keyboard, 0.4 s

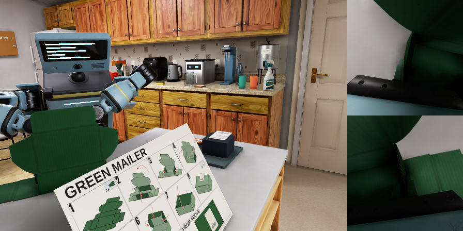R -512 442 805, 24 82 -51, -91 0 -43, 11. L -305 430 902, 15 93 -33, -91 0 -41, 8. Base. Camera 469, -1 25 97, 100 3 0

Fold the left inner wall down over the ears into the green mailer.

R> a2 r11 w4 z17 L> x8
